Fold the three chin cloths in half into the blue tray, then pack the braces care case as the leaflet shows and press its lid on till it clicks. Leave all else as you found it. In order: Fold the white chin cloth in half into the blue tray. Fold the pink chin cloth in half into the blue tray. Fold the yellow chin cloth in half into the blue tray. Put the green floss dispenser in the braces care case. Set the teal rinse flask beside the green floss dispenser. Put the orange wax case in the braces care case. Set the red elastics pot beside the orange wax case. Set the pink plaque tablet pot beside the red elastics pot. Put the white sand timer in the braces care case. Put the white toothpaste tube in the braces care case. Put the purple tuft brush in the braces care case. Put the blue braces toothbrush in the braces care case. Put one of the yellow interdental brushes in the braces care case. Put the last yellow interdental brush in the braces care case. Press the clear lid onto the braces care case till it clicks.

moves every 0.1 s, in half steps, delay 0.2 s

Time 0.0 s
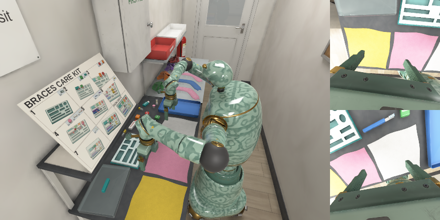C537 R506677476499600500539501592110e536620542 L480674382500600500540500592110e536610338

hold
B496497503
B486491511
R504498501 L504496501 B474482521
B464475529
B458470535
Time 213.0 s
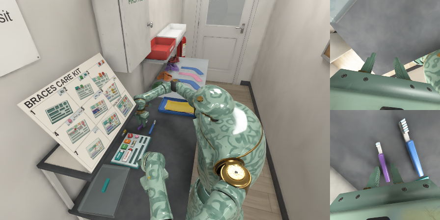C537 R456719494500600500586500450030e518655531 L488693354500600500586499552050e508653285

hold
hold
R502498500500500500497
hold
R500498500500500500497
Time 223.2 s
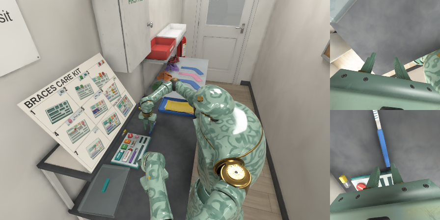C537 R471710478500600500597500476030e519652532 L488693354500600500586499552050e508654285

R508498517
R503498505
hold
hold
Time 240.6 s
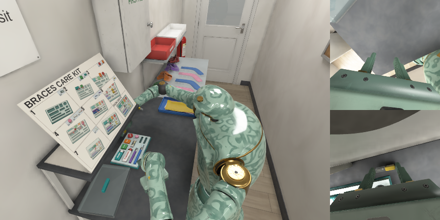C537 R425718475475597507528500596054e495651514 L488693354500600500586499552050e508653285

hold
hold
hold
hold
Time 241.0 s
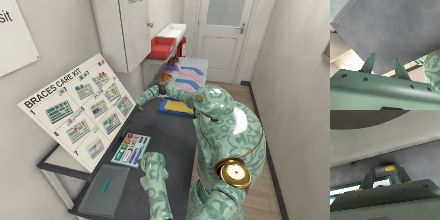C537 R425718475475596507527500596054e496651514 L488693354500600500586499552050e508653285

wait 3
R502486502
R504472501
R507464503500504500500
R511466504500510498500
R516474507500518498500
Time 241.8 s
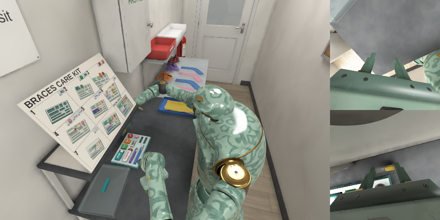C537 R425714475475596508528500596054e496648515 L488693354500600500586499552050e508653285

R523480511500528500500
R528486514500532500500
R528490514500532500500
R527494512500532500500
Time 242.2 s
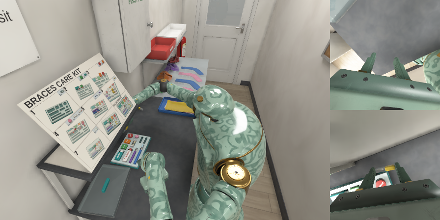C537 R429709477477597511543500590054e498646517 L488693354500600500586499552050e508653285

R527496512500532498500
R523496509500530500500
R520498508500530500500
R520498508500532500500
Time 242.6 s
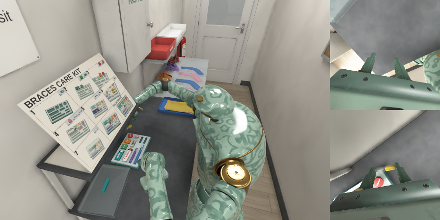C537 R435708480480597516563500577054e500646519 L488693354500600500586499552050e508653285

R520498506502532498500
R520498506502530498500
R520500506500530500500
R518500506500532500500
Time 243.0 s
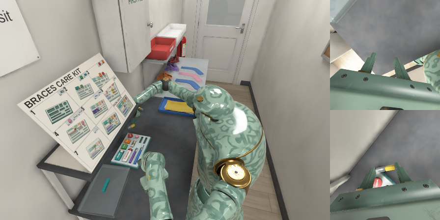C537 R439708481485597520580500560054e500646519 L488693354500600500586499552050e508653285

R518498506500532500500
R517498504500530500500
R517500504500530500500
R517500504502532500500
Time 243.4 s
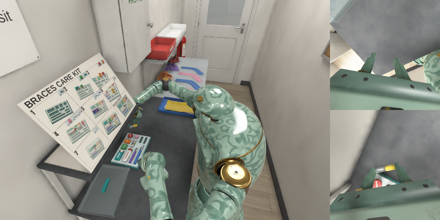C537 R443708483490597523592500540054e501646519 L488693354500600500586499552050e508653285

R517498502502532500500
R516498500500530500500
R517498502500530500500
R517498502500532500500
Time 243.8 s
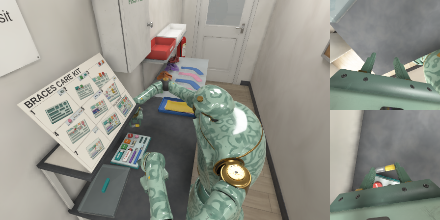C537 R446708483496597525599500517054e501646519 L488693354500600500586499552050e508653285

R515498501500532500500
R514500499500530500500
R514500499500530500500
R514498499500532500500
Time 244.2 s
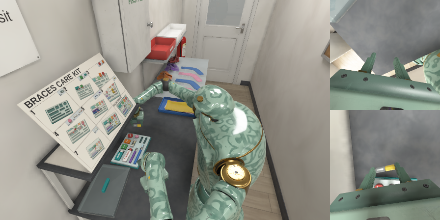C537 R450708484502597525600500493054e501647519 L488693354500600500586499552050e508653285

R514498497500532500500
R513498495502530498500
R513500493502530498500
R513500493500532500500
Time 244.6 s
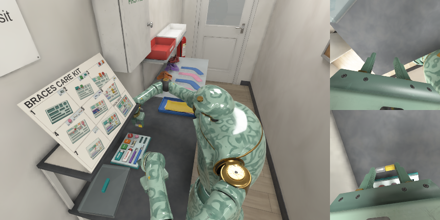C537 R452708483508597524595500470054e500648519 L488693354500600500586499552050e508653285

R510498492500532502500
R510498490500532500500
R510500490500530500500
R510500488500530500500
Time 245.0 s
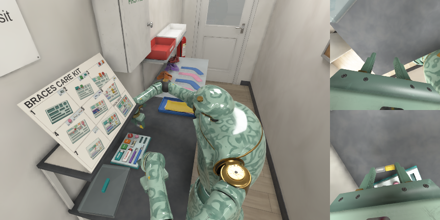C537 R455708481514597522586500448054e500649519 L488693354500600500586500552050e508653285

R509498486500532500500
R509498486500532500500
R509500484500530500500
R509500484500530500500
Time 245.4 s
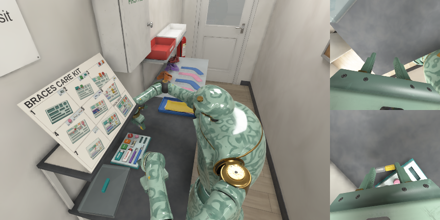C537 R457708479519597518571499429054e499650518 L488693354500600500586499552050e508653285

R508500482500532500500
R506500482500532500500
R506498482500530500500
R506500482500530500500
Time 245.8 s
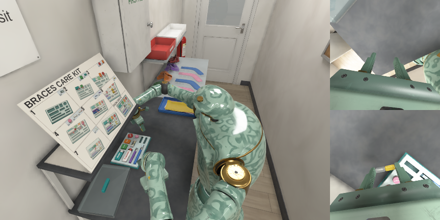C537 R458708475522597513552499415054e499653517 L488693354500600500586499552050e508653285

R506500480500532500500
R506500480500532500500
R504498481500530500500
R504500481500530500500
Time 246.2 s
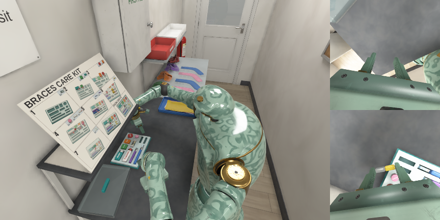C537 R459708471525597507530499405054e498655516 L488693354500600500586499552050e508653285

R503500479500532500500e496522493
R502500473500532500500
R502502471500530500500
R502502471500530498500
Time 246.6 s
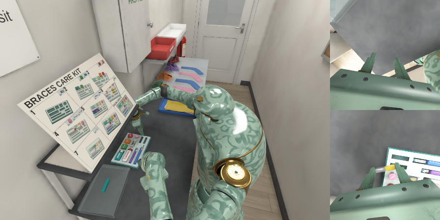C537 R460708466526597501507499400054e498659515 L488693354500600500586499552050e508653285

R500502471500530498500
R498502474500528500500
R497506478500524500500
R499512484500516500500
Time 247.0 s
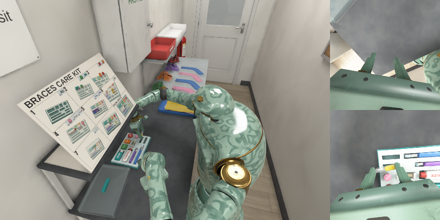C537 R460709460527596495484500401054e496663513 L488693354500600500586499552050e508653285

R500516490
R501512496
hold
hold
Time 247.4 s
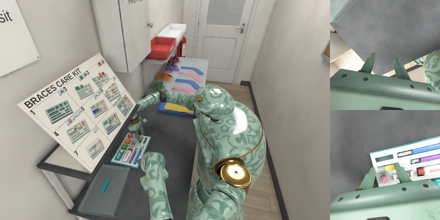C537 R459712457526596493475500403054e496665512 L488693354500600500586499552050e508653285

hold
R500502500
R500506500500502502500
R500508498
R502506500
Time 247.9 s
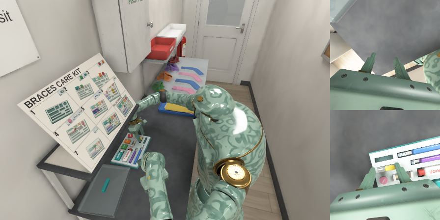C537 R459712457526596493475500403054e496666512 L488693354500600500586499552050e508653285

R502504500
R502504500
R502504500
R500504500
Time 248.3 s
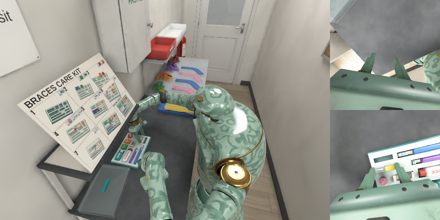C537 R459714456525596493474500403054e496666512 L488693354500600500586499552050e508653285

R502498500
hold
hold
hold
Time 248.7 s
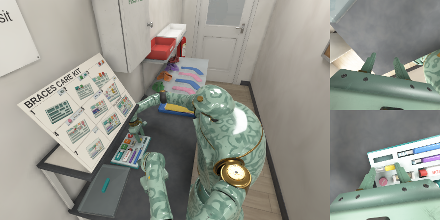C537 R459714456526596493474500403054e496666512 L488693354500600500586499552050e508653285

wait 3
R500498502
hold
R498498500500500498500
hold
R500502500
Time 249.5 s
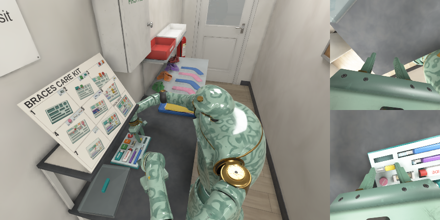C537 R459714457526596493474500403054e496666512 L488693354500600500586499552050e508653285

R502504500
R502504500
R500504500
R500504500
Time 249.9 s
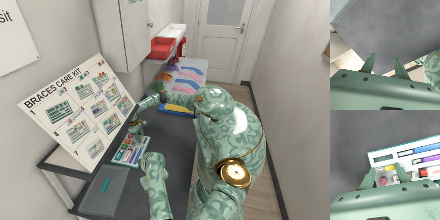C537 R459715457526596493474500403054e496667511 L488693354500600500586499552050e508653285

R502504500
R502504500
R500504500
R500506500
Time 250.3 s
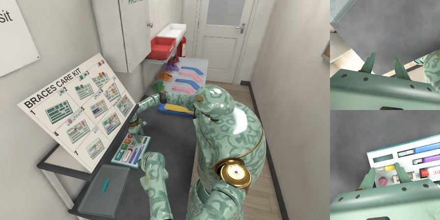C537 R459716457526596493474500403054e496667511 L488693354500600500586499552050e508653285

R500498500
hold
hold
hold
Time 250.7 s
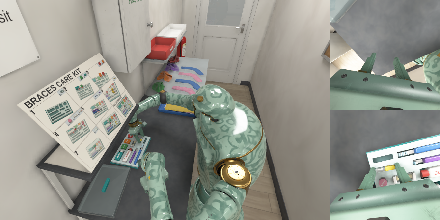C537 R459716457526596493474500403054e496667511 L488693354500600500586499552050e508653285

hold
R502500500
R502500500500500500508
hold
hold
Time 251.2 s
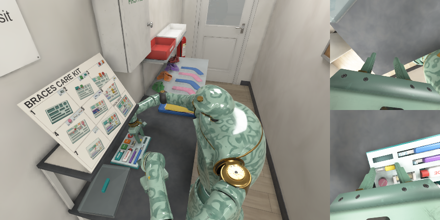C537 R459716456526596493474500403062e496667511 L488693354500600500586499552050e508653285

hold
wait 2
R498476502
R497456503
R496466501
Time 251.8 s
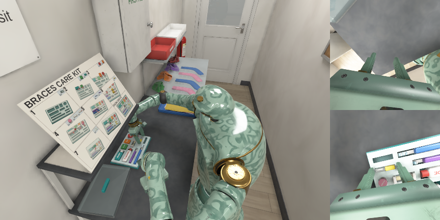C537 R459714457527596493474500403062e496666511 L488693354500600500586499552050e508653285

R500488500
R500498500
hold
R500498502500500502497
R503498512501500504500
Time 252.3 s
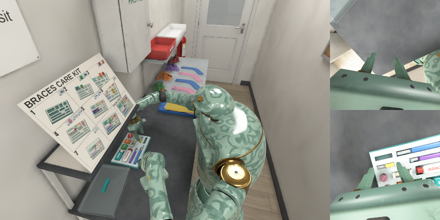C537 R458710457526596493474500403062e495664511 L488693354500600500586499552050e508653285

R503496524501502506497
R505492540504504509500
R505490552505504513497
R504490563505504515500
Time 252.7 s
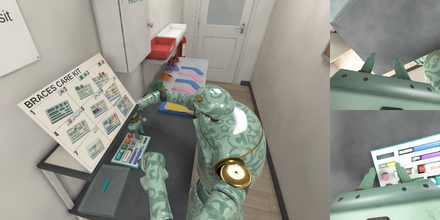C537 R458710460523597493473500404056e498663515 L488693354500600500586499552050e508653285

R503492569505506515497
R501492571504506518500
R501494571506506517497
R499496572506506517500
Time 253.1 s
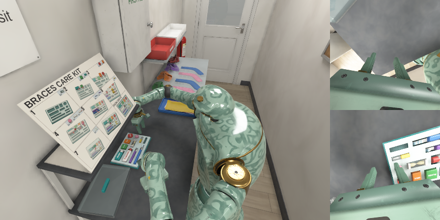C537 R459708474511599496469500405050e509660525 L488693354500600500586499552050e508653285

R499498570506508517497
R497498570508508517500
R496498573508508519497
R494498573508508519500
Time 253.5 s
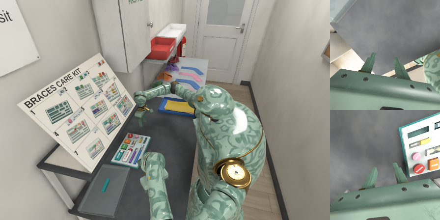C537 R458707490498600501464500407044e520657532 L488693354500600500586499552050e508653285

R492498574508508517497
R487498572508508517500
R487498572508508519497
R489498572508508519500
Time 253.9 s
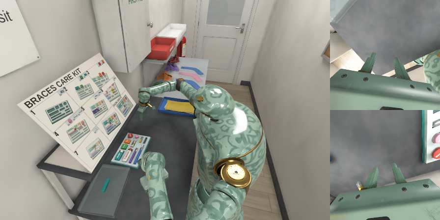C537 R457707506485599507459500409038e530654536 L488693354500600500586499552050e508653285

R489498572508506519497
R487498570507506515500
R487500570507506513500
R487504570506506511500
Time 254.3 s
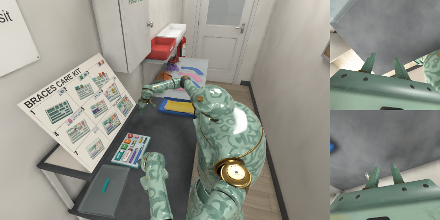C537 R454707522473595514454500411032e538651538 L488693354500600500586499552050e508653285

R486506569504504509500
R486506565504504509500
R486508556506504509497
R489506543
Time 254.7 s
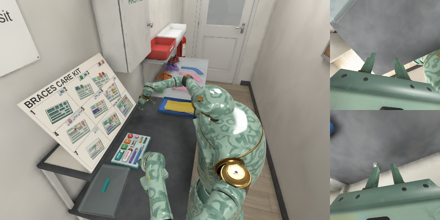C537 R451708537467593518451500413032e541650539 L488693354500600500586499552050e508653285

R492504530503502505500
R497502515
hold
hold
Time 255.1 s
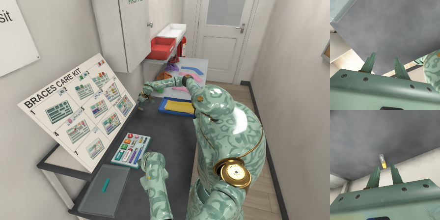C537 R449709546463590522449500414029e541650539 L488693354500600500586499552050e508653285

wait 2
R500500500
R498502502
R497506503
R496510501
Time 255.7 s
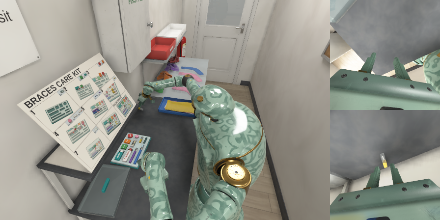C537 R448710546463590522449500414029e541650539 L488693354500600500586500552050e508653285

R496510501500500498500
R497508503
R497508503
R498510502
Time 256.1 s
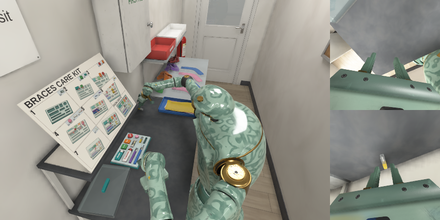C537 R447712547464591522449500414029e539651538 L488693354500600500586499552050e508653285

R498510500
R498510500
R498510500
R498510502
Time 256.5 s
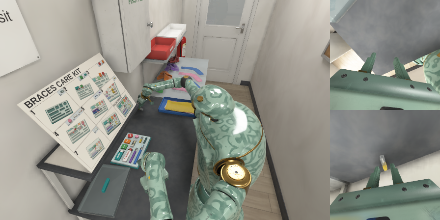C537 R447714547464591522449500414029e538652538 L488693354500600500586499552050e508653285

R498508502
R498510500
R500510500
hold
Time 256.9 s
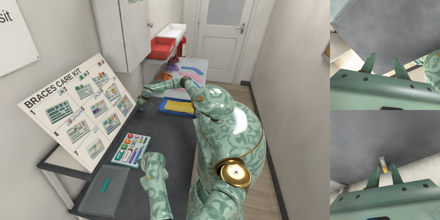C537 R446717547464591522449500414029e537653538 L488693354500600500586500552050e508653285

hold
R500498500
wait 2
R500498500498500500497
hold
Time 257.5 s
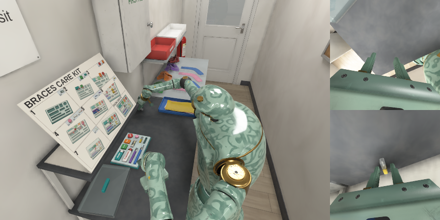C537 R446718547464591522449500414029e537653538 L488693354500600500586499552050e508653285

R502498500500500500497
hold
R500500500500500500497
R500500500
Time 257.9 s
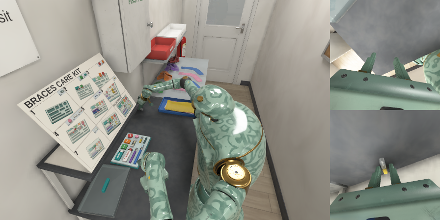C537 R446717547464591521449500414023e537653538 L488693354500600500586499552050e508653285

R500498500500500500497
R502498500
R502498500500500500497
hold
